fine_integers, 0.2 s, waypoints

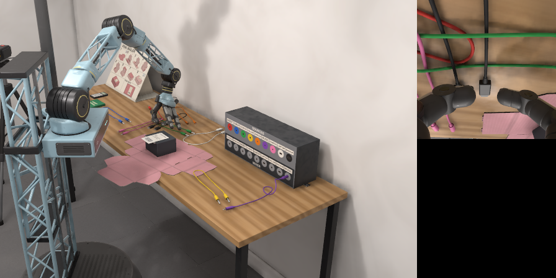R 372 609 26, -23 -30 -93, 71 -70 5, 26, tips 0 -26 158, 30 123 159, 0 24 160, -30 125 157. Base. Camera 611 -1929 1112, 1 91 -42, 100 -1 0
37232,60868,2596,26830,11143,-4945,2620,0,-2581,15810,3034,12258,15895,0,2369,15982,-3034,12490,15684,0,0,0

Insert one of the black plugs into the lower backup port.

37139,60906,960,26856,11145,-4887,2634,0,-2592,15804,3034,12544,15618,0,2378,15974,-3034,12436,15635,1,0,1
